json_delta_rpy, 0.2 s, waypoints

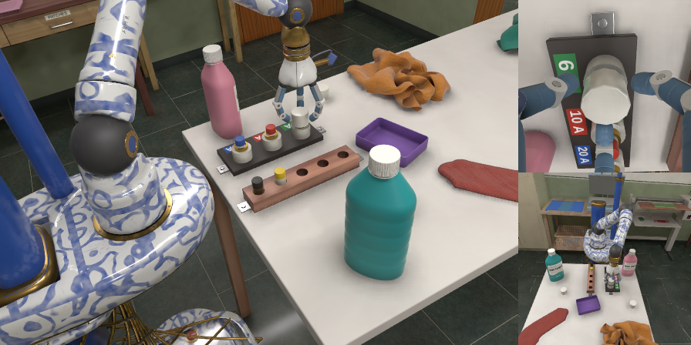R 510 89 81, 0 0 -100, -56 -83 0, 53, tips 0 -34 147, 30 17 146, -30 17 147. Base. Camera 60 -683 669, 29 70 -65, 88 -47 -11

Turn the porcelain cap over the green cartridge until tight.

{"arm": {"position": {"x": -0.9, "y": 0.4, "z": 0.8}, "rotation": {"roll": 0.0, "pitch": -0.5, "yaw": 50.1}, "thumb": {"thumb_x": 0.0, "thumb_y": 0.6, "thumb_z": 0.1}, "index": {"index_x": 0.1, "index_y": 0.8, "index_z": -0.1}, "middle": {"middle_x": 0.1, "middle_y": -0.2, "middle_z": 0.1}}, "base": {"forward": -0.4, "left": 0.0, "turn_left": 0.0}}
